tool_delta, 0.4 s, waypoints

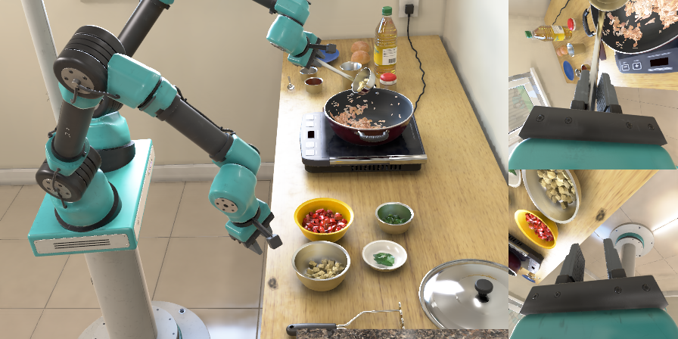R -57 918 1088, 24 94 24, -66 34 -67, 32. L 129 775 1745, 50 67 55, -45 74 -49, 16. Camera 1098, -4 55 83, 100 8 0

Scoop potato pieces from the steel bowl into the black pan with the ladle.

R500500500 L488549532536519476484
